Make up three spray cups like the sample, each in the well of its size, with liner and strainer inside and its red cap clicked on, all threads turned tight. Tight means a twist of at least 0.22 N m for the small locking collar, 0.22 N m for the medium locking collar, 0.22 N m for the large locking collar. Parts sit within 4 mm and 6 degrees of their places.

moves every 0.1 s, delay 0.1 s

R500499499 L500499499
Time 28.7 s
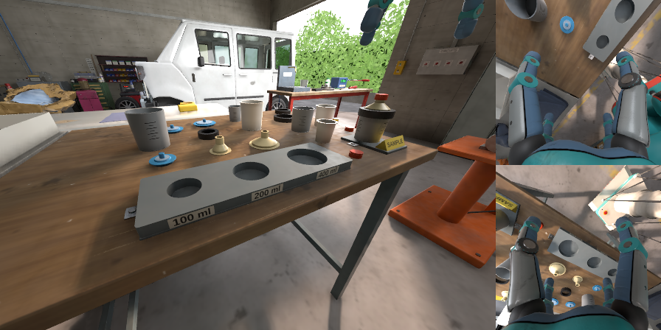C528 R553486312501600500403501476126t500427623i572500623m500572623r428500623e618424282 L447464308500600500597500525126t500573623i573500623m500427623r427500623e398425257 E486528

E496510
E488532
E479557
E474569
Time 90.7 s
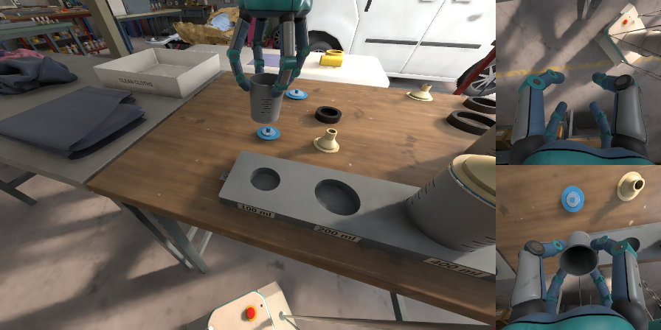C546 R510523319500600500530500405050t500469622i532500622m500533623r468500623e580460328 L388507261500600500593500536058t500535623i535500623m500464623r464500623e363445195 E479546

B458498482
B470498484
hold
hold
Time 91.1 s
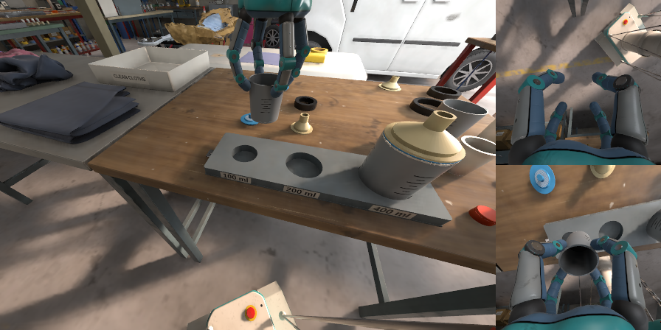C546 R510523319500600500530500405050t500469622i532500622m500533623r468500623e581460327 L388507261500600500593500536058t500535623i535500623m500464623r464500623e364445195 E479546

hold
hold
hold
hold
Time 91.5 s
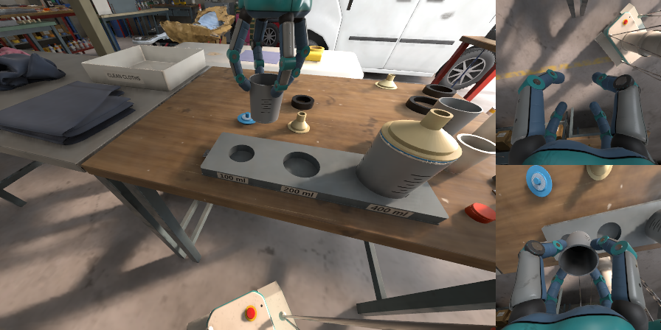C546 R510523319500600500530500405050t500469622i532500622m500533623r468500623e582460325 L388507261500600500593500536058t500535623i535500623m500464623r464500623e364445194 E479546

hold
hold
hold
hold
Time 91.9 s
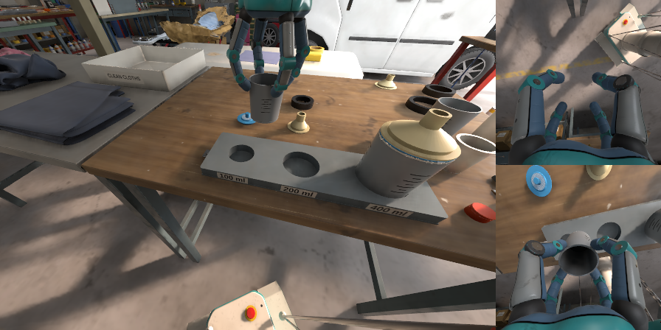C546 R510523319500600500530500405050t500469622i532500622m500533623r468500623e582460325 L388507261500600500593500536058t500535623i535500623m500464623r464500623e364445193 E479546

R495502496500499500500 B500500500
R488506494500498500500
R481511490500496500500
R477515487500495500500
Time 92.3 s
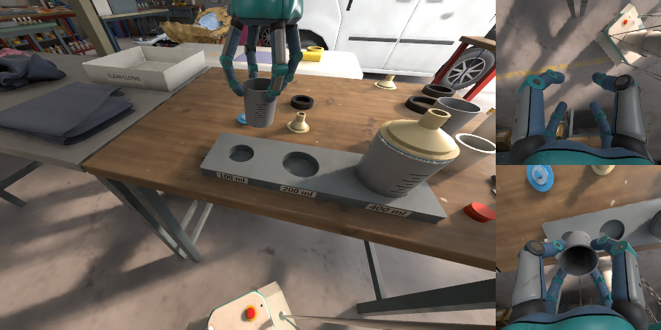C546 R506525318500600500532500405050t500469622i532500622m500533623r468500623e579461325 L388507261500600500593500536058t500535623i535500623m500464623r464500623e364445193 E479546

R478521488500495500500
R483524491500495500500
R491521495501495500500
R497515498501495500500
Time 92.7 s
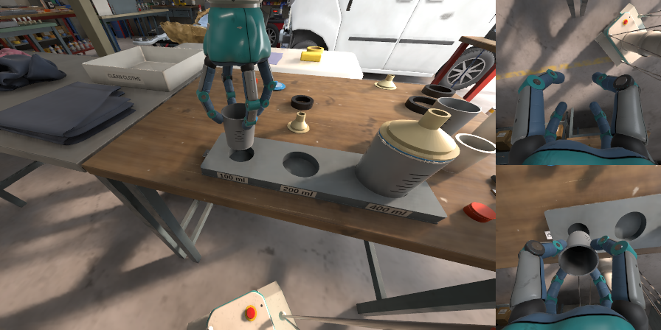C546 R498535314500600500540499408050t500469622i532500622m500533623r468500623e569467326 L388507261500600500593500536058t500535623i535500623m500464623r464500623e364445194 E479546

R500508499
R501503499500499501500
hold
R501499500
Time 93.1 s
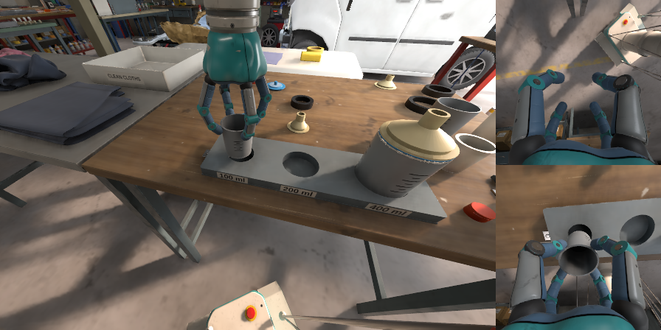C546 R498538313500600500543500410050t500469622i532500622m500533623r468500623e568470326 L388507261500600500593500536058t500535623i535500623m500464623r464500623e364445194 E479546

hold
hold
hold
R501500501
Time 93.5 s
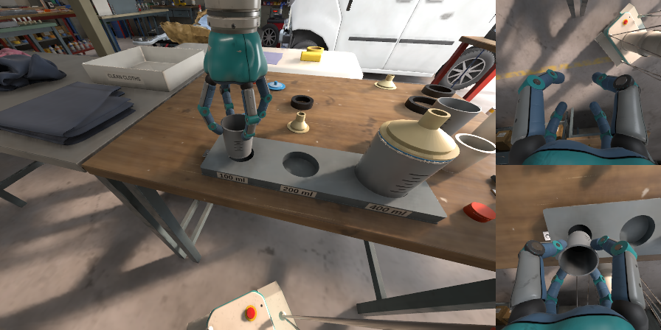C546 R498538314500600500543500410050t500469622i532500622m500533623r468500623e568470326 L388507261500600500593500536058t500535623i535500623m500464623r464500623e364445194 E479546

R502501503
R502502504
R502502503
R502503501
